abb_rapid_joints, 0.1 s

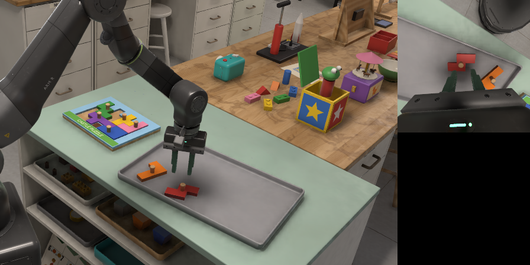R joints -8 50 81 0 48 -45, 602 11 87, 1 0 -100, -80 60 0, 33. Torso joints 476. Base. Camera -29 -978 919, 48 71 -52, 86 -50 11
MoveAbsJ [-8.0,50.5,81.2,0.2,47.9,-44.9], vmax, fine, tool0;
g_MoveTo 32.8;
Set_torso [476.1];
Set_base [0.0,0.0,0.0];

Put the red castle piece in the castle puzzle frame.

MoveAbsJ [-7.1,52.3,81.2,-0.2,46.0,-45.7], vmax, fine, tool0;
Set_base [-0.2,0.0,0.0];
